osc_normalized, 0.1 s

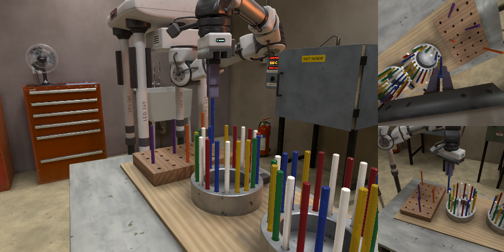R 708 -170 229, -1 0 -100, -95 31 1, 7. Base. Camera 1190 -480 289, -86 45 -23, 46 89 -2

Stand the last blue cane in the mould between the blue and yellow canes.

[0.023, 0.009, -0.078, 0.000, 0.000, 0.000, 0.99, 0.000, 0.000, 0.000]
